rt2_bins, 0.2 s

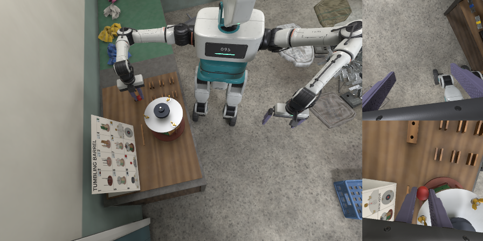R 374 -451 248, 1 0 -100, -38 93 0, 27. L 428 311 241, 0 0 -100, 0 -100 0, 128. Base. Camera 860 -25 1163, -38 -16 -91, -18 98 -10

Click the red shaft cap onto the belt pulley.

0 135 147 157 128 128 128 254 128 128 128 128 128 128 0 128 128 128
